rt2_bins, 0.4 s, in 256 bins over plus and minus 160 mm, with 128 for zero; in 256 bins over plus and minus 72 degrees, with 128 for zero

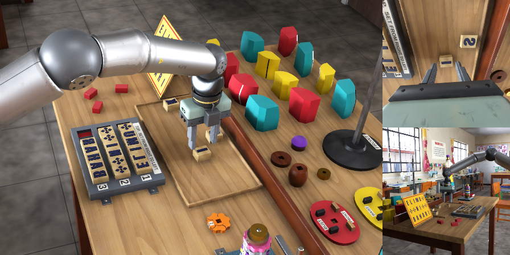R 675 98 838, 0 0 -100, 100 9 0, 47. Base. Camera 277 -789 1643, 30 73 -62, 94 -34 5

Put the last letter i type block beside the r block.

0 128 128 108 128 128 128 147 128 128 128
